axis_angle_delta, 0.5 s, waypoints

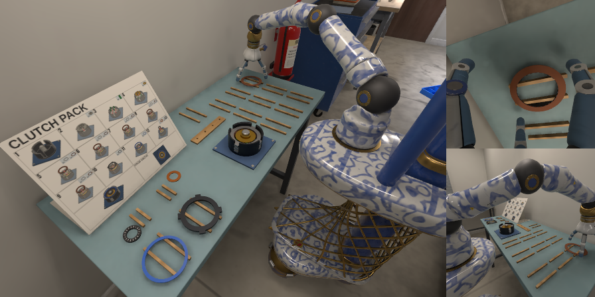R 648 -261 35, 7 -7 -99, -71 70 -10, 142, tips 0 -88 143, 75 44 144, -76 43 144. Base. Camera 82 780 604, 42 -59 -69, -81 -58 0

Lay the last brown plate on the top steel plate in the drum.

position: 0.1 0.0 -1.4; rotation: -0.38 -0.92 0.10 0.1; thumb: 0.0 0.0 0.0; index: 0.0 0.0 0.0; middle: 0.0 0.0 -0.1
